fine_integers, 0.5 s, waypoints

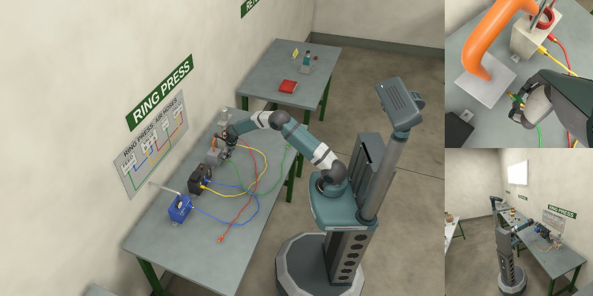R 585 -348 50, 36 47 -81, -29 -76 -58, 4, tips 19 33 107, 18 59 108, 6 46 63. Base. Camera 453 1008 1473, 7 -71 -70, -100 -4 -7
58496,-34793,4989,-24907,5287,-3615,403,1856,3321,10722,1839,5883,10794,648,4564,6273,0,0,0

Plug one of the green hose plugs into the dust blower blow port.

58302,-34747,4986,-24301,5740,-1678,0,2020,4659,9992,2114,4620,10097,650,4562,6283,-61,0,4
